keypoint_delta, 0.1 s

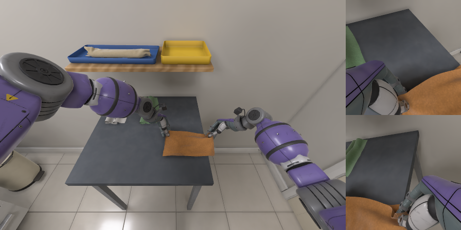R 180 525 390, -68 66 -31, -3 40 92, 0, tips 15 47 122, 22 56 126, 4 54 124, -13 51 122. L -23 523 397, 38 83 -41, -11 -40 -91, 0, tips 15 -45 122, 20 -56 125, 4 -54 124, -12 -50 122. Base. Head 0 45. Camera 561, 0 70 71, 100 0 0

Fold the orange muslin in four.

R500508506502498494503503501t502513494i499487495m501496498r500500500 L503508507496500496495501495t503484493i499513495m501504498r500500500 B500500500
